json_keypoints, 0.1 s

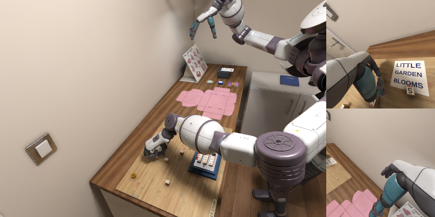R 620 -311 1375, 0 0 -100, 100 0 0, 119, tips 21 -14 152, 30 130 154, 6 130 155. L 856 292 891, 0 0 -100, -91 -41 0, 3, tips 24 -40 134, 27 -73 136, 9 -54 93. Base. Camera 642 915 1644, 19 -81 -56, -98 -18 -8
{"right": {"points": [619.2, -310.9, 1495.3, 550.1, -310.9, 1375.1, 689.1, -310.9, 1375.5], "thumb": [21.3, -13.6, 151.9], "index": [30.0, 129.6, 153.6], "middle": [5.7, 130.2, 154.5]}, "left": {"points": [856.4, 291.9, 1011.2, 845.9, 287.4, 891.2, 866.8, 296.7, 891.2], "thumb": [23.8, -40.5, 134.0], "index": [26.6, -73.2, 136.1], "middle": [8.9, -54.3, 92.6]}, "base": [0.0, 0.0, 0.000]}

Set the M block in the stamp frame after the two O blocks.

{"right": {"points": [619.3, -310.9, 1495.2, 550.2, -310.9, 1375.0, 689.2, -310.8, 1375.4]}, "left": {"points": [856.4, 291.9, 1010.7, 847.1, 288.0, 890.7, 865.4, 296.2, 890.7], "thumb": [24.8, -45.5, 131.0], "index": [27.7, -69.2, 133.1], "middle": [8.9, -53.3, 88.6]}, "base": [-0.1, 0.1, 0.000]}
